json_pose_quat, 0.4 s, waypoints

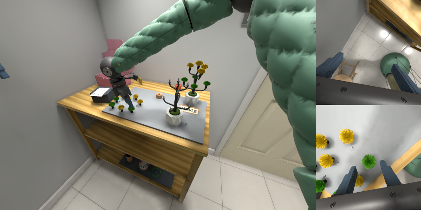R 644 176 84, 14 -18 -97, -81 -58 -1, 52. L 519 632 283, 0 0 -100, 0 -100 0, 110. Base. Head 1 35. Camera 147 8 420, 82 1 -57, 1 -100 1
{"right": {"position": [0.644, 0.176, 0.084], "rotation": [0.050, 0.883, -0.455, 0.104], "gripper": 0.052}, "left": {"position": [0.519, 0.632, 0.283], "rotation": [0.001, 1.000, 0.000, -0.001], "gripper": 0.110}, "base": [0.000, 0.000, 0.000], "head": [0.014, 0.603]}

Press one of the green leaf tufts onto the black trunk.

{"right": {"position": [0.648, 0.169, 0.043], "rotation": [0.050, 0.883, -0.456, 0.098]}, "left": {"position": [0.519, 0.633, 0.283], "rotation": [0.001, 1.000, 0.000, -0.002]}}
